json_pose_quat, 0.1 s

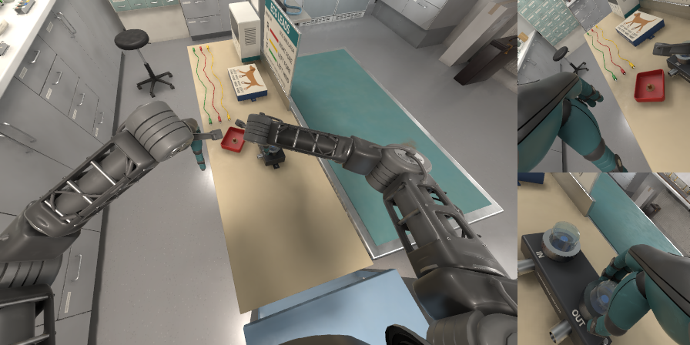R 595 -190 62, 1 2 -100, 49 -87 -1, 51, tips 14 12 125, 24 79 125, 6 79 125, -11 43 56. L 547 62 213, 0 0 -100, -100 0 0, 96, tips 15 12 123, 21 -106 124, 4 -106 125, -13 -107 122. Camera 221 -18 623, 44 -13 -89, -29 -96 0
{"right": {"position": [0.595, -0.190, 0.062], "rotation": [0.006, -0.968, -0.251, -0.006], "gripper": 0.051, "thumb": [0.014, 0.012, 0.125], "index": [0.024, 0.079, 0.125], "middle": [0.006, 0.079, 0.125], "ring": [-0.011, 0.043, 0.056]}, "left": {"position": [0.547, 0.062, 0.213], "rotation": [0.000, -0.707, 0.707, 0.001], "gripper": 0.096, "thumb": [0.015, 0.012, 0.123], "index": [0.021, -0.106, 0.124], "middle": [0.004, -0.106, 0.125], "ring": [-0.013, -0.107, 0.122]}}

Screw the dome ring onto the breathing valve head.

{"right": {"position": [0.595, -0.189, 0.062], "rotation": [0.002, -0.985, -0.170, -0.004], "gripper": 0.038, "thumb": [0.014, 0.013, 0.125], "index": [0.024, 0.080, 0.125], "middle": [0.006, 0.080, 0.125]}, "left": {"position": [0.548, 0.062, 0.213]}}
